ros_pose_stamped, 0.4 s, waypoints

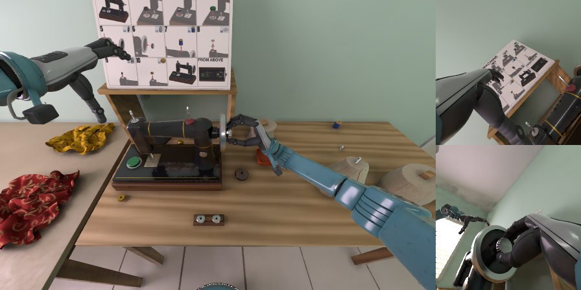R 566 -41 206, 0 100 -1, 33 1 94, 32, tips 15 22 124, 24 69 125, 7 69 125. L 534 236 367, 56 -18 -81, -77 26 -58, 96, tips 15 32 111, 21 -124 111, 4 -125 112. Base. Head 0 46. Camera 184 0 538, 70 0 -72, 0 -100 0
right_pose: {position: {x: 0.5656, y: -0.0412, z: 0.2060}, orientation: {x: -0.121, y: -0.700, z: -0.694, w: 0.119}}
right_gripper: {position: 0.0322}
right_thumb: {thumb_x: 0.0149, thumb_y: 0.0215, thumb_z: 0.1240}
right_index: {index_x: 0.0236, index_y: 0.0688, index_z: 0.1251}
right_middle: {middle_x: 0.0067, middle_y: 0.0685, middle_z: 0.1247}
left_pose: {position: {x: 0.5342, y: 0.2364, z: 0.3673}, orientation: {x: -0.556, y: 0.772, z: -0.248, w: 0.181}}
left_gripper: {position: 0.0960}
left_thumb: {thumb_x: 0.0152, thumb_y: 0.0319, thumb_z: 0.1112}
left_index: {index_x: 0.0214, index_y: -0.1245, index_z: 0.1110}
left_middle: {middle_x: 0.0041, middle_y: -0.1254, middle_z: 0.1122}
base: {forward: 0.0000, left: 0.0000, turn_left: 0.000}
head: {pan: 0.001, tilt: 0.799}

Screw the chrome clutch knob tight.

right_pose: {position: {x: 0.5663, y: -0.0416, z: 0.2068}, orientation: {x: -0.390, y: -0.593, z: -0.590, w: 0.386}}
right_gripper: {position: 0.0152}
right_thumb: {thumb_x: 0.0168, thumb_y: 0.0430, thumb_z: 0.1188}
right_index: {index_x: 0.0227, index_y: 0.0591, index_z: 0.1228}
right_middle: {middle_x: 0.0057, middle_y: 0.0608, middle_z: 0.1222}
left_pose: {position: {x: 0.5340, y: 0.2363, z: 0.3674}, orientation: {x: -0.556, y: 0.772, z: -0.248, w: 0.181}}
left_index: {index_x: 0.0218, index_y: -0.1253, index_z: 0.1105}
base: {forward: 0.0000, left: 0.0001, turn_left: 0.000}
